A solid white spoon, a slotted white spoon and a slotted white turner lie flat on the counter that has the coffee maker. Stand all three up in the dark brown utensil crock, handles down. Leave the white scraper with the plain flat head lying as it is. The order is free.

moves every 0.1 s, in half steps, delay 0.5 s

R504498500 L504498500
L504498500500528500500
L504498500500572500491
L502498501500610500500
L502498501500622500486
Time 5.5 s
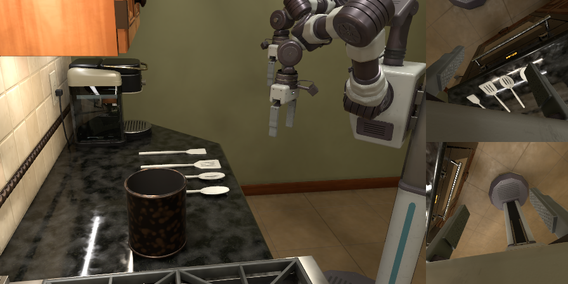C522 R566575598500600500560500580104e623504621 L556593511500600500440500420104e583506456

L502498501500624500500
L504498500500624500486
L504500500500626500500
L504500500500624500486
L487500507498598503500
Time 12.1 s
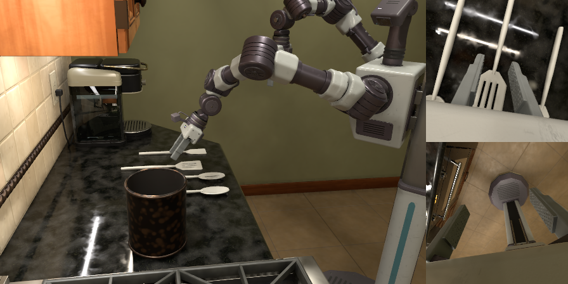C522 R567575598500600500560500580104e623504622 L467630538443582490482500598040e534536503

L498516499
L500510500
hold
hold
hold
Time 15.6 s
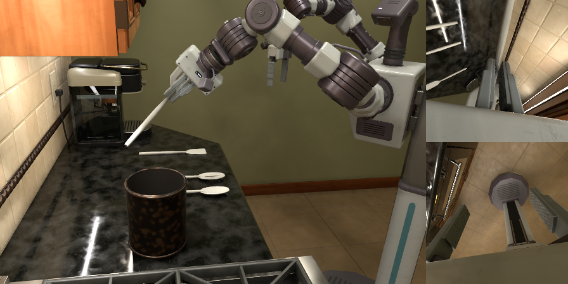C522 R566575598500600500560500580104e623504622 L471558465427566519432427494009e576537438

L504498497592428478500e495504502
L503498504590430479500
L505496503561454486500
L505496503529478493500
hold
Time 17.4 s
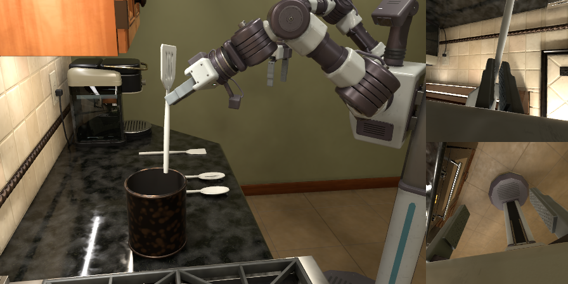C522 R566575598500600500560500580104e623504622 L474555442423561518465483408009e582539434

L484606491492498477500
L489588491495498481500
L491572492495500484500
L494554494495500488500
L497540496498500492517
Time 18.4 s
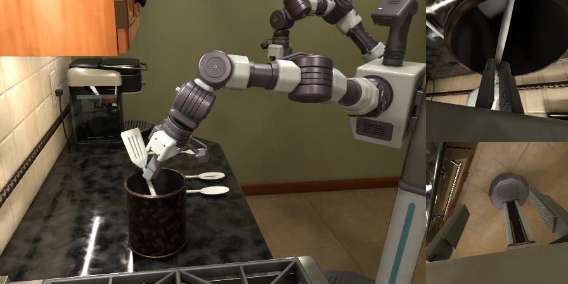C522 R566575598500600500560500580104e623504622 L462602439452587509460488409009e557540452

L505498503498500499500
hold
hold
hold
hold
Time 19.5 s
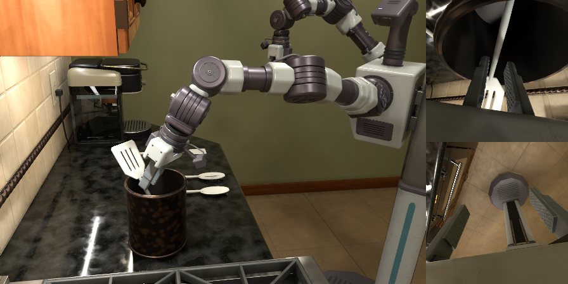C522 R566575598500600500560500580104e623504622 L462605439454589508460488409026e555540454

L534456505499502502500
L548440516492510502500
L556440527485522503514
L555450540477530503500e550474468
L549462548473538503500e543476476
L534478537461562504500
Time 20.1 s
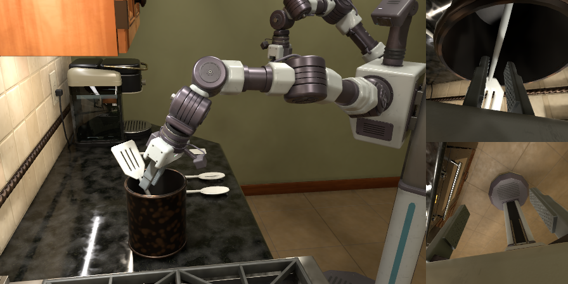C522 R566575598500600500560500580104e623504622 L462605439454589508460488409026e555540453

L517490519452588503500
L505498503445604504500
L502500501442610504500
L504498500442610506500
L508496507444606505500
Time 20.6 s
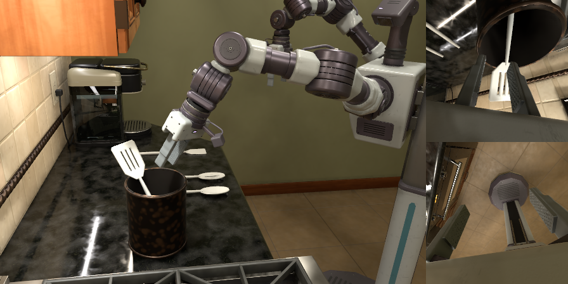C522 R567575598500600500560500580104e623504622 L474592446453588504442473423040e569533444

L522490531454582504500
L533488560466556504500
L540490584472538505500
L540498596475534504500
L538508599475534504500
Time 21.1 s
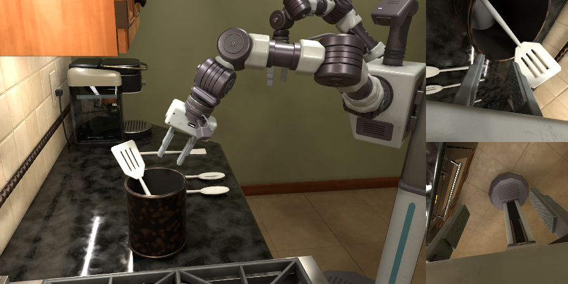C522 R566575598501600500560500580104e623504622 L474592447453588504412453500040e571527446

L535516602476534502500
L531526604476532502500
L527532607476532502500
L525540606477532503500
L522548604477534503500e451484559
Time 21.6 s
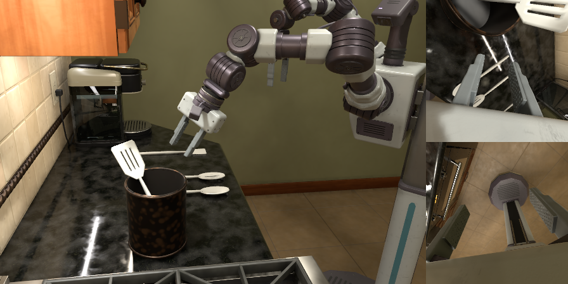C522 R567575598500600500560500580104e623504622 L481591461452588500427459555040e576520448

L517556601477534503500
L512562596476534502500
L508568587476534502500
L506574579476534502500
L500580569476534505500
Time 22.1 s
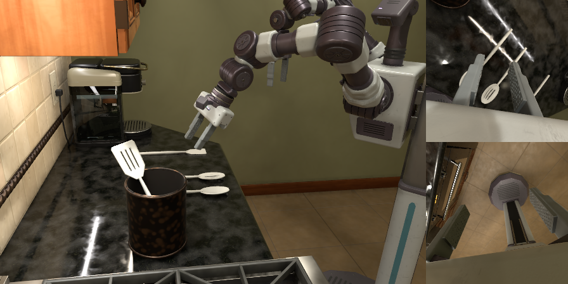C522 R566575598500600500560500580104e623504621 L487597486449586495446472579040e571515455

L496582555479532504500e433544570
L494576540485522503500e441558545
L493564526493512501500
L498540512
L500516504
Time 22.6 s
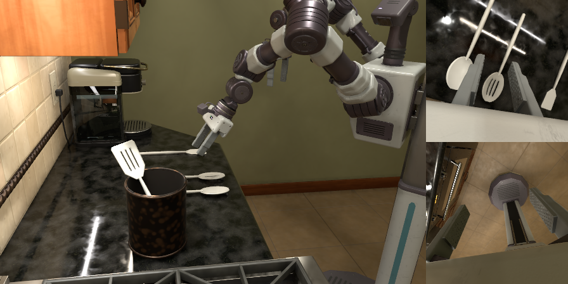C522 R566575598500600500560500580104e623504621 L489613508446584493471489595040e556514475

hold
hold
hold
hold
hold
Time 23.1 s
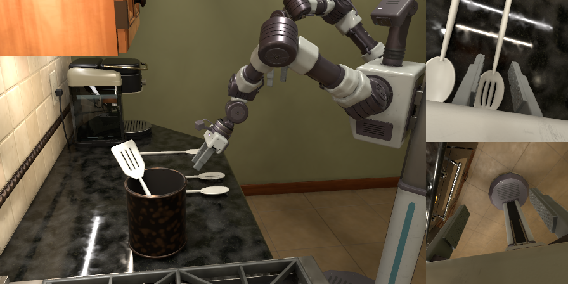C522 R566575598500600500560500580104e623504621 L488631517443582492487500599040e544524486

L498498499
hold
hold
hold
L497510498
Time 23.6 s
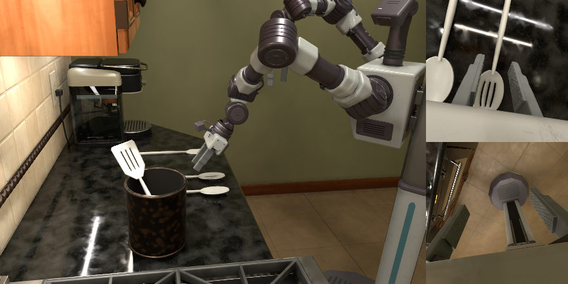C522 R566575598500600500560500580104e623504621 L488630517443582493487500599040e544524486

L489524499499500502486
L486536497
L485538498
L489534499
L494528499500500500474
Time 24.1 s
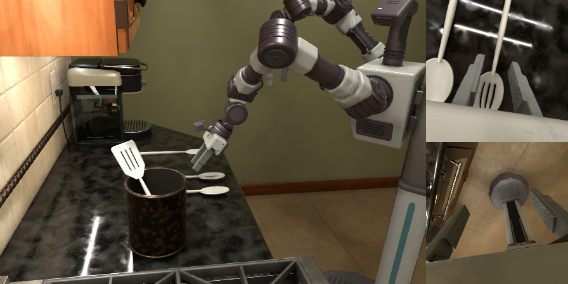C522 R566575598500600500560500580104e623504621 L487631517443582493486500599040e544524486

L497518501
L498510499
hold
hold
hold
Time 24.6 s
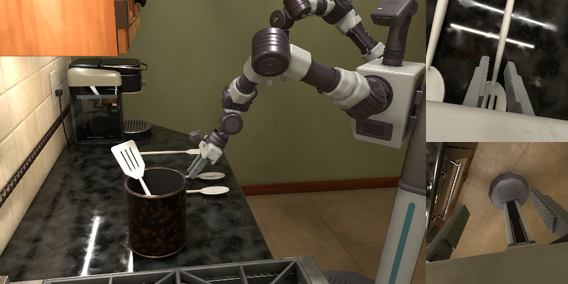C522 R566575598500600500560500580104e623504621 L483639517443582492486500599025e540530488

L503476499
L504448497498502499500
L503412495491506495500
L507392488484510491500
L505380482479512488500e539442488
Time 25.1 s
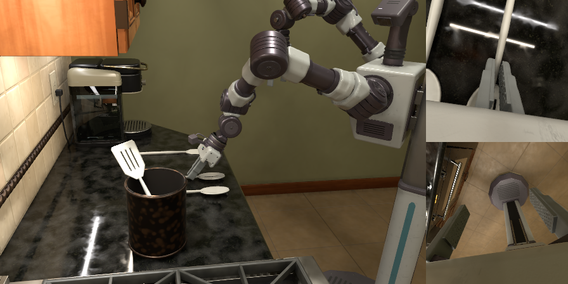C522 R567575598500600500560500580104e623504621 L483641517443582492486500599009e539532488

L507380476477512487500e538448485
L504382468476514486500e535458483
L504384461476516486500e535460487
L505388455476516486500e535460495
L504386447474516485500e537456507
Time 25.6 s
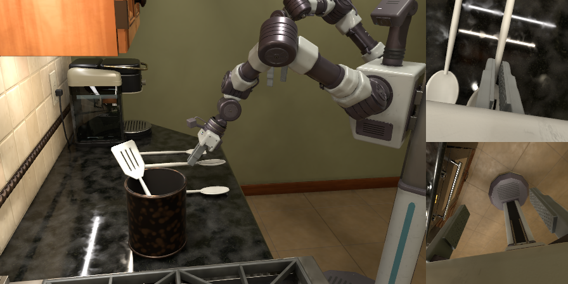C522 R566575598500600500560500580104e623504621 L483625515446583490491507599009e544523486

L505390438471516486500
L505394434472516484500
L503402426472516484500
L502404419472518484500
L503412410469518485500
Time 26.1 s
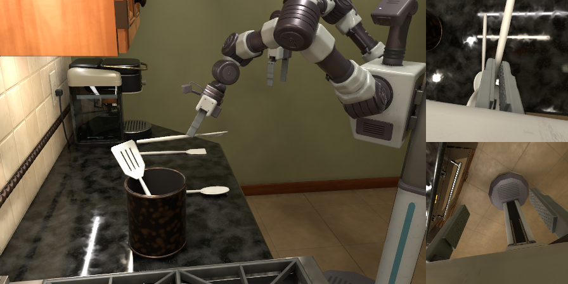C522 R566575598501600500560500580104e623504621 L483598506453586480506525597009e554512481

L503418405469518485500
L503426401470518483500
L502430394469520482500
L503440389469520482500
L500448385469520482500e495504502
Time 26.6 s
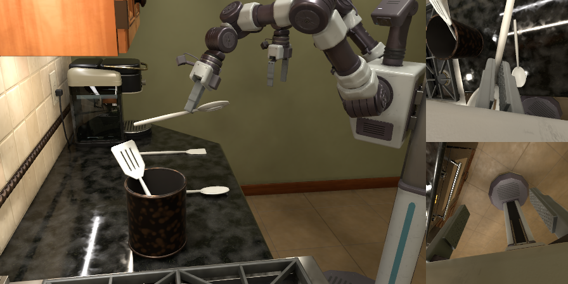C522 R566575598500600500560500580104e623504621 L483575489461586467524544587009e563502484

L499458383469520482500
L500466381469520482500
L500476378466520483500
L501482379466520483500
L500494385468520484500e487524465
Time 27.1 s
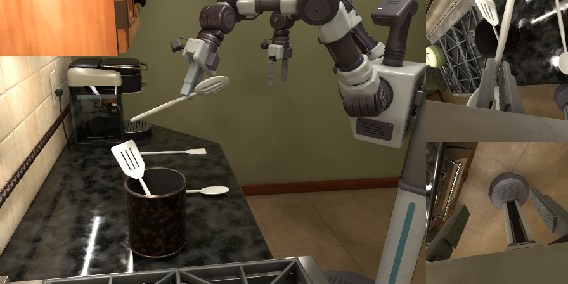C522 R566575598500600500560500580104e623504621 L483559464466581452543559569009e567497487

L499500399471524482500e489526459
L500504434467544461500e489522471
L502500471464564438500e490508497
L503498499460580420500e493498517
L503496506462578421500
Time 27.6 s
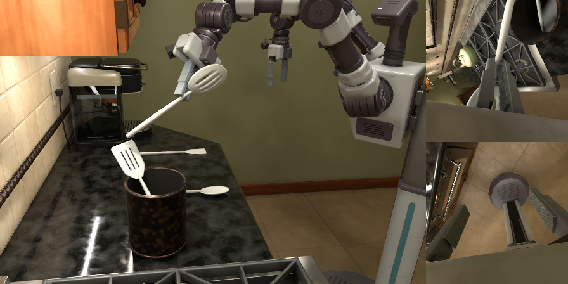C522 R566575598500600500560500580104e623504621 L482552436469572438562565544009e566499484

L506498506475552447500
hold
hold
L504498497500502500500
hold
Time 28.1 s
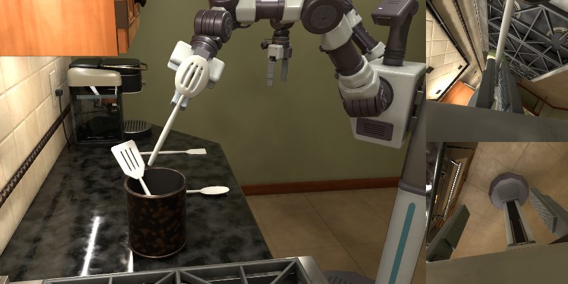C522 R566575598500600500560500580104e623504622 L482553424468567433593536492009e566501479

hold
hold
hold
hold
hold
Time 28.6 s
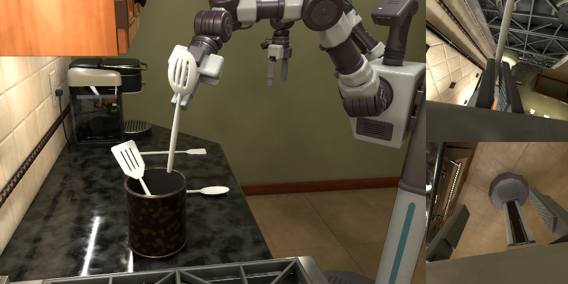C522 R566575598500600500560500580104e623504621 L482553424468567433595518473009e566500482

L505498503
hold
L505496503
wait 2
L495524497505500496500
L487554495509500489500
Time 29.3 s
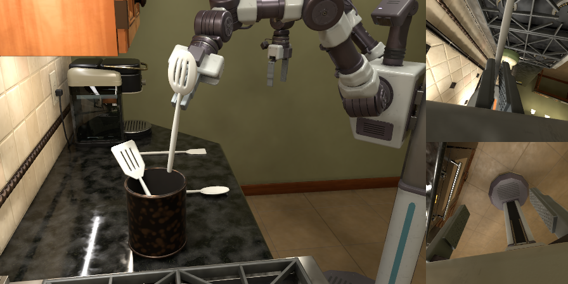C522 R566575598500600500560500580104e623504622 L482553425468567433595518473009e566500482

L476590493513500482500
L471608495514502478500
L471620498516502479500
L475618500515502481500
L480612503514502483500
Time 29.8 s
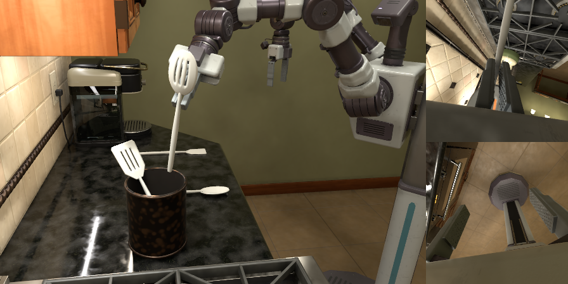C522 R567575598500600500560500580104e623504622 L482554425468567433595518473009e566500482

L481602505513502485500e440582521
L485586506512502486500e451572523
L488570505509502489500e460562519
L493552505507502492500e472550509
L496538503506500494517e479542509
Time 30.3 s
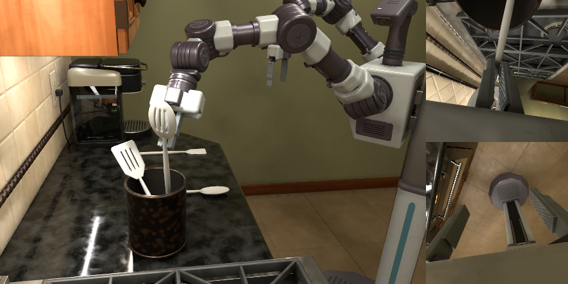C522 R566575598500600500560500580104e623504622 L475580424480579442596505474009e550516482

L501520503e485530506
hold
hold
L504498500
hold
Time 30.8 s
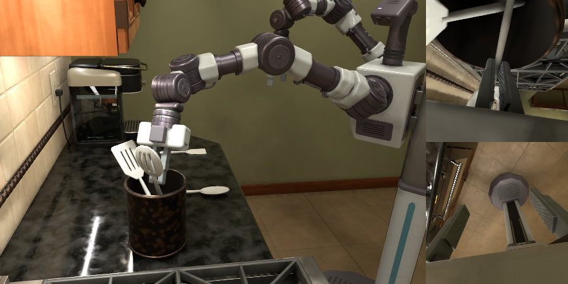C522 R566575598500600500560500580104e623504622 L470600425489586449596496473009e540531486

hold
hold
hold
hold
hold
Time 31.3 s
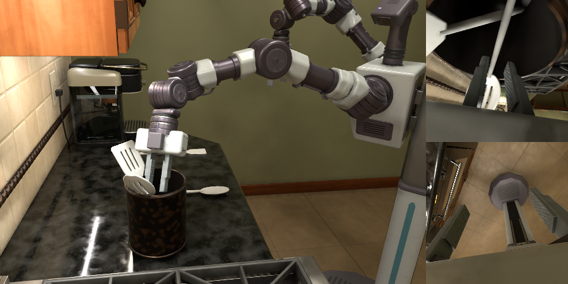C522 R566575598500600500560500580104e623504622 L470603425491587451596495473026e539533487

hold
L506496501
hold
hold
hold
L509478517
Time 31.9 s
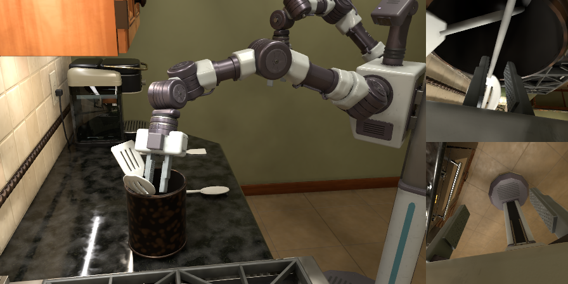C522 R566575598500600500560500580104e623504622 L469603425490587451596495473026e539534486

L515458534501500503500
L525440562509494509500
L534438579516486516514
L539446593524480523500
L540460589526474528500
L529480560524446534500
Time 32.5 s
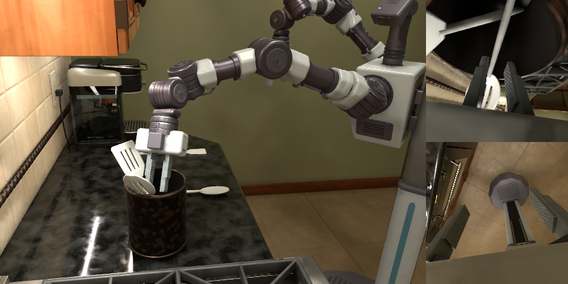C522 R566575598500600500560500580104e623504622 L470602425491587451596495473026e539532487

L513492526523414541500
L503500504524390543500
L499500502525386546500
L503500502525386546500
L509498508525392546500
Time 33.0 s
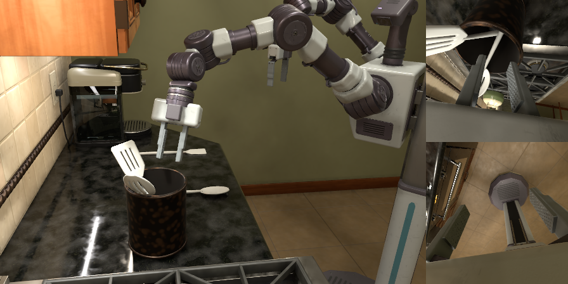C522 R567575598500600500560500580104e623504622 L477589445481591462598515488040e554510484

L523498536525420537500
L536500571526452531500
L543506595526472528500e548498431
L544518601526478528500
L539534598526478526500
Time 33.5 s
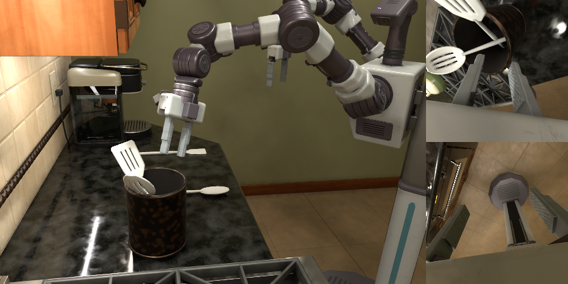C522 R566575598501600500560500580104e623504622 L477589446481591463567539563040e553513479

L537548594527480526500
L531562588527480525500
L527570582527480526500
L521582576527478526500
L516590569527478526500
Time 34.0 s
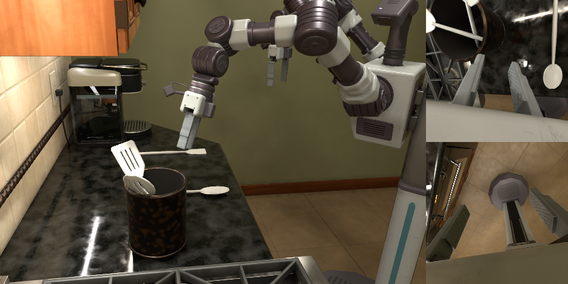C522 R567575598500600500560500580104e623504622 L484591462471592473523534591040e563513465

L506598558526480524500
L498598545522482522500
L494590531516488516500
L495572518509494509500
L498542508
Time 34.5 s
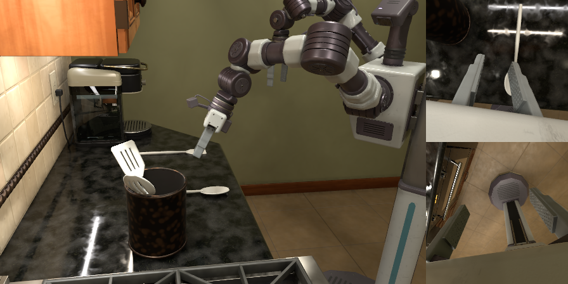C522 R566575598500600500560500580104e623504621 L491606482455588485501517599040e564524453

L501516503
hold
hold
hold
hold
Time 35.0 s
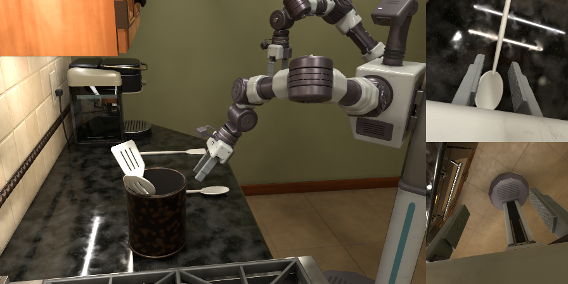C522 R566575598500600500560500580104e623504622 L490628492443582492487500599040e557541451

hold
L500498500
hold
hold
hold
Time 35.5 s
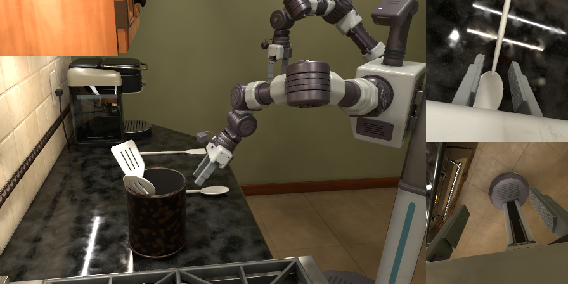C522 R566575598500600500560500580104e623504622 L490630493443582492487500599040e556543451

L497510498
L490524497500500500486
L489538496
L488540498
L490536497
L494528499500500500474
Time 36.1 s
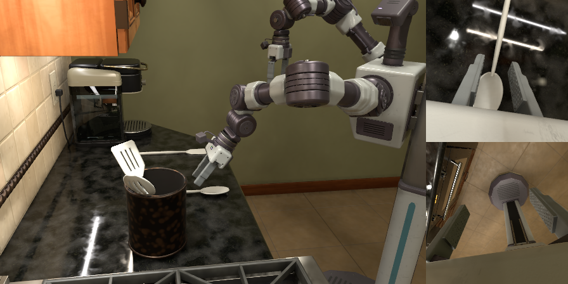C522 R566575598500600500560500580104e623504622 L489630493443582492487500599040e556543451

L498518499
L500508500
L500502500
hold
hold
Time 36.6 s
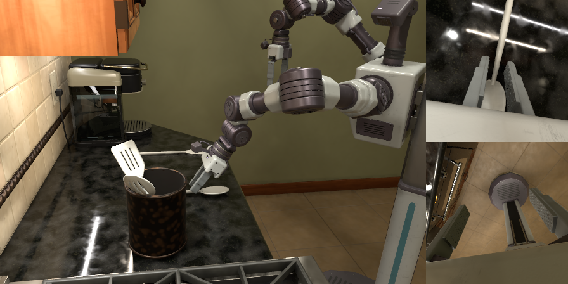C522 R566575598500600500560500580104e623504622 L486639492443582492487500599026e553547452

hold
L504476497498502499500
L505448496494504494500
L507414492486512488500
L511396485479518481500
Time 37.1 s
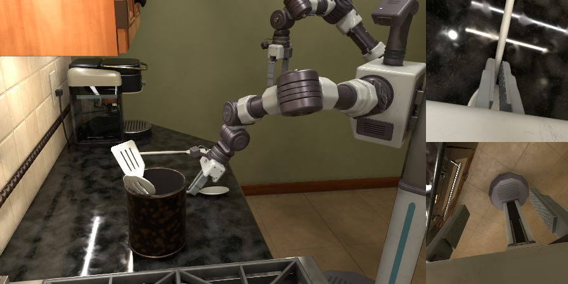C522 R567575598500600500560500580104e623504622 L485641492443582492487500599009e552548453

L513388477474522476500
L512388470473524474500
L511392465472524473500
L512394458471524474500
L512396454471524474500e518418554
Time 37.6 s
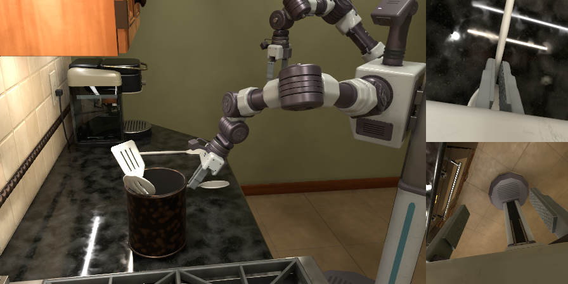C522 R566575598501600500560500580104e623504622 L485634491446584491490504599009e554543454

L512398450473524475500e521418560
L514402446473524475500e519428564
L514406442473524475500
L513410436473524475500
L512416433473524475500
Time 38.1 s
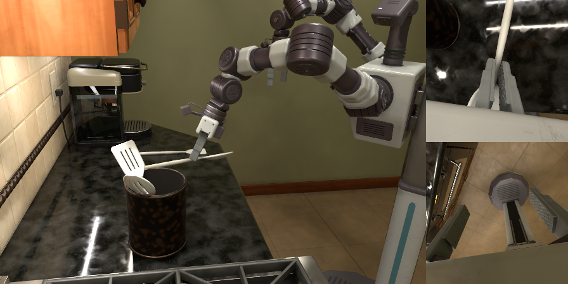C522 R566575598500600500560500580104e623504622 L487608484461590481513525596009e558523461

L514422430473524475500
L512424429471524474500
L513430427471524474500
L512436426473524475500
L514444423473524475500
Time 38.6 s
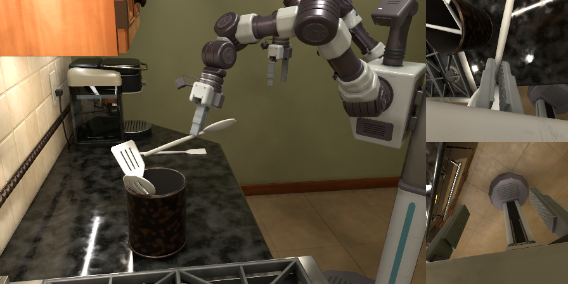C522 R566575598500600500560500580104e623504621 L490584469476591466540541582009e564505476

L512450422473524475500e481506526
L513458420471524474500e479512513
L512464422471524474500e480514507
L512472422471524474500
L510478430474524476500
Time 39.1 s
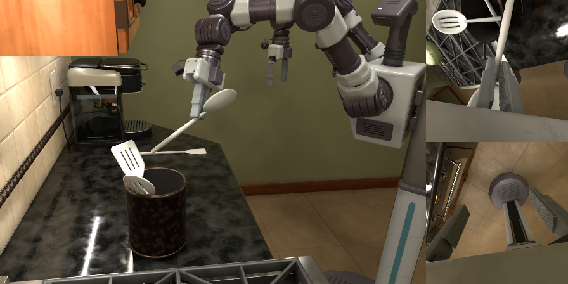C522 R566575598500600500560500580104e623504621 L492569454485586452562546564009e564500486

L508486454483516486500
L506494481
hold
hold
L503498502500500500500
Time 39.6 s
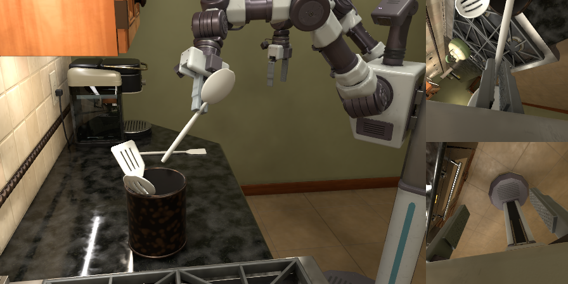C522 R566575598500600500560500580104e623504622 L494560435491576436581543539009e561502489

L498512499501500498500
L489536496506502494500
L477566496510502490500
L467592498514502487500
L462606499515502485500
